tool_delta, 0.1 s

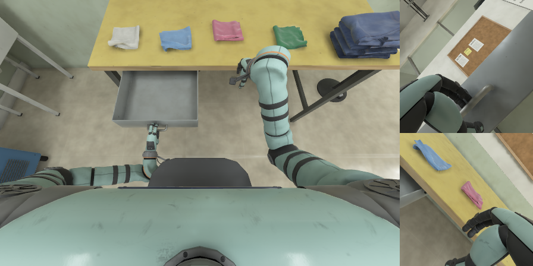R 157 422 365, 0 100 9, 1 -9 100, 50, tips 13 8 105, 18 71 105, 3 71 106. L -209 614 228, 0 50 87, 0 87 -50, 32, tips 12 -16 103, 18 -62 105, 3 -61 105. Base. Head 0 63. Camera 1323, 0 95 32, 100 0 0

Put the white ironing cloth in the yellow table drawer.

R500500500500500500501t500500500i500500500m500500500 L500500500500500500498t500498501i500501500m499500500 B500500500 E500499
